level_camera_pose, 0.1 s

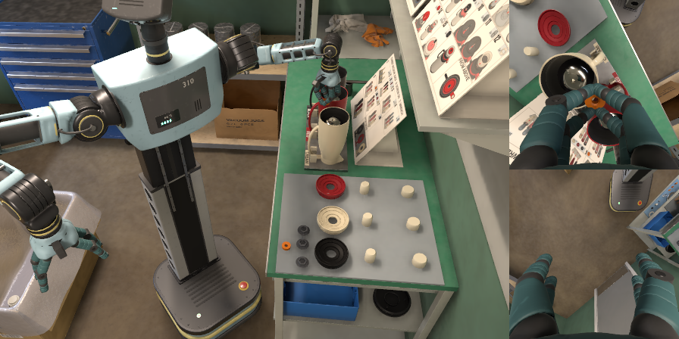R -424 792 494, 0 100 0, 81 0 58, 112, tips 19 -66 131, 19 66 131, -19 66 131, -19 -66 131. L 225 996 1300, -1 100 -1, -74 0 67, 0, tips 20 3 130, 19 -4 131, -19 -5 131, -19 8 131. Base. Camera 1284, -3 72 69, 100 4 0
R394698373500600500581500558112t500500500i500500500m500500500r500500500 L556749575499600499426500567000t500500500i500500500m500500500r500500500 B500500500

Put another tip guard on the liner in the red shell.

L564750593500600499414501551000t499495498i500508496m500509496r500492496
